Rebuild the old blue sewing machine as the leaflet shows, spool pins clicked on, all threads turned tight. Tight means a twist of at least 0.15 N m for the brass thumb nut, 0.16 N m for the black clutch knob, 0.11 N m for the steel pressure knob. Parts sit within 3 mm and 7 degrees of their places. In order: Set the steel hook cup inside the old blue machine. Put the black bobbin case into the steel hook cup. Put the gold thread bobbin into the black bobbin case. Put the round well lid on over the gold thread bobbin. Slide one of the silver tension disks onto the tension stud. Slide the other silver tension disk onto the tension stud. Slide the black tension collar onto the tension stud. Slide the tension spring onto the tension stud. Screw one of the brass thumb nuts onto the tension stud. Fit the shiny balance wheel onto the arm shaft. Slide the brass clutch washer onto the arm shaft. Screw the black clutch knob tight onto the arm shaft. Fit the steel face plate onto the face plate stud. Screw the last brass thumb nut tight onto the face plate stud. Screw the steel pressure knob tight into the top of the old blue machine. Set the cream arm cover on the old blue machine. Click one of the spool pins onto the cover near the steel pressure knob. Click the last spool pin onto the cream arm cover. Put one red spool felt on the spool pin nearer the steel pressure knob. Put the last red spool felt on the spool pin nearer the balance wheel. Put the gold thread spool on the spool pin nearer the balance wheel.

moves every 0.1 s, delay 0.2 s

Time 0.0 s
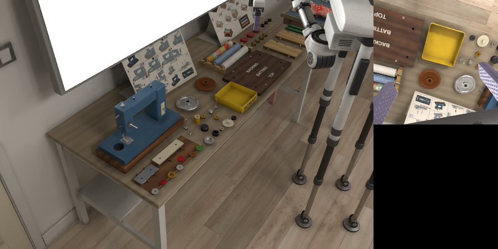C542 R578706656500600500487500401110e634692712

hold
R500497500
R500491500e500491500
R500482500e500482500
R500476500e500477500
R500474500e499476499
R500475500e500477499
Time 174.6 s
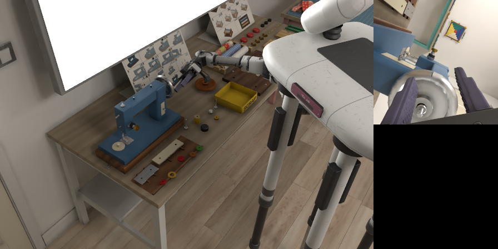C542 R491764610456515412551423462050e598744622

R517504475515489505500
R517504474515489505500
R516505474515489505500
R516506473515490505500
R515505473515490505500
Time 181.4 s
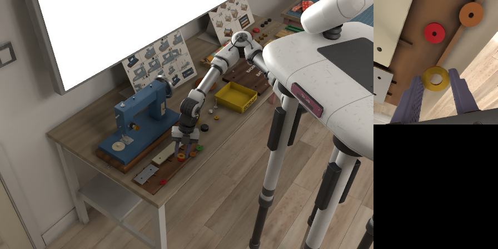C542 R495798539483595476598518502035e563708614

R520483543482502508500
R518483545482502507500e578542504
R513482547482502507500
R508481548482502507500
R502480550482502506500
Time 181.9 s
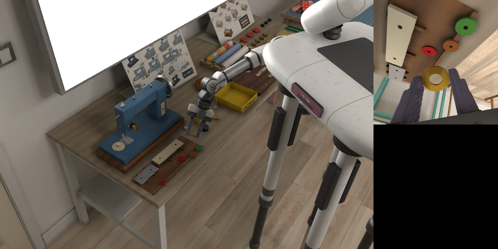C542 R506789562468579448594532491035e607722625

R497481550482502505500
R491482548481503505500
R486482548481503504500
R482482547482504504500
R480482545482504504500
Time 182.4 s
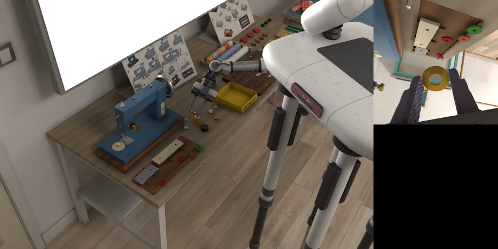C542 R507779589457553427589537474035e622742621

R478481544482505504500
R476481542482505504500
R472480540482506505500
R470481536483507505500
R469483526487506504500
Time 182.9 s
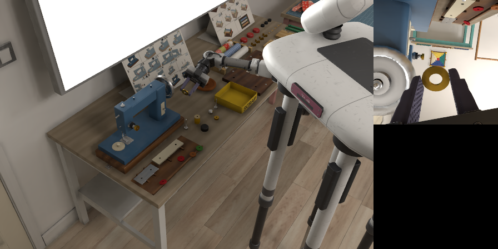C542 R496768613448522417584531456035e607749620

R472487515490504503500
R482493506
R493498501498502500500
R499499500500501500500
hold
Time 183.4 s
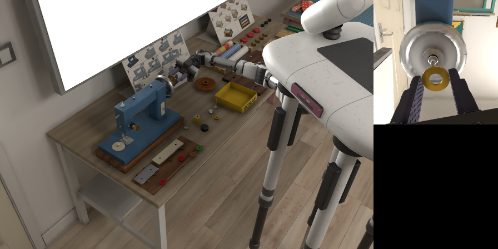C542 R482760625441500419578526443035e589751619

hold
R492505491
R485509483
R484507481
R487503485500501500500
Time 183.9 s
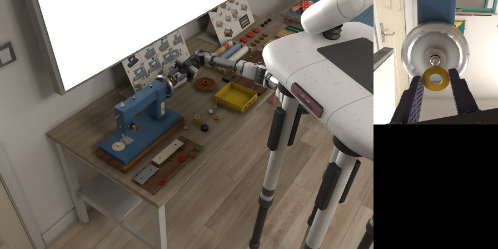C542 R481761624440500420578526442035e589752618

R491501489
R495500492
hold
R499500499
hold
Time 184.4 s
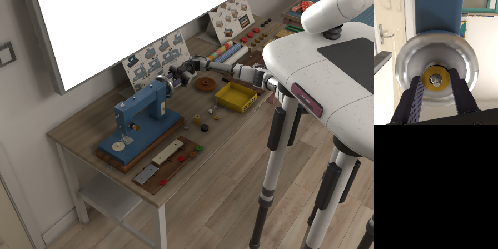C542 R475763617440499420577526442035e587754617

hold
R499500499
hold
R499500499
hold
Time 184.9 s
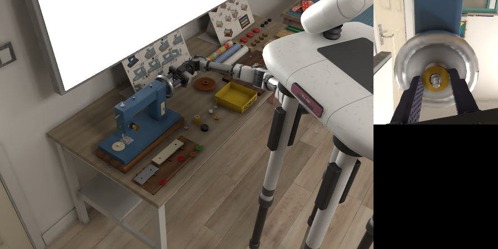C542 R475763616440499420577526442035e587754617

hold
R499500499500500500510
R499500499500500500509
hold
hold
R500500500
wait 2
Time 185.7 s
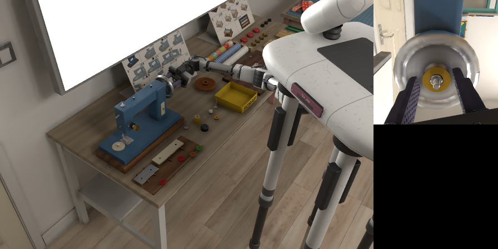C542 R474763616440499420577526442044e587754617

hold
hold
R505500506
R511501511501499500510
R519506509506498498500
